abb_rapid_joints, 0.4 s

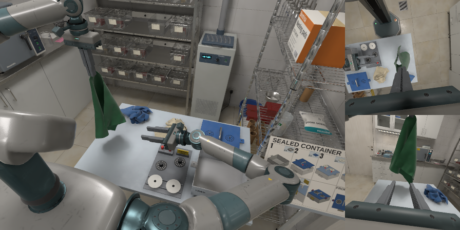R joints 68 50 -89 116 -37 19 -75, 535 -5 204, 8 97 -22, 100 -9 0, 50. L joints 132 38 -103 94 123 -102 54, 554 227 487, 0 0 -100, 2 100 0, 2. Torso joints 763. Base. Camera -52 -285 912, 71 19 -68, 27 -96 2
T_ROB_R: MoveAbsJ [68.5,50.2,-88.6,115.7,-37.1,18.9,-75.3], vmax, fine, tool0;
T_ROB_R: g_MoveTo 49.7;
T_ROB_L: MoveAbsJ [131.9,38.2,-102.5,93.9,123.0,-101.8,54.2], vmax, fine, tool0;
T_ROB_L: g_MoveTo 1.9;
Set_torso [763.3];
Set_base [0.0,0.0,0.0];

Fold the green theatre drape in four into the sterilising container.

T_ROB_R: MoveAbsJ [71.3,50.1,-92.4,117.9,-39.0,14.3,-72.6], vmax, fine, tool0;
T_ROB_L: MoveAbsJ [133.8,38.1,-105.6,93.5,124.4,-100.6,65.6], vmax, fine, tool0;
T_ROB_L: g_MoveTo 2.8;
Set_base [0.0,-0.2,0.0];
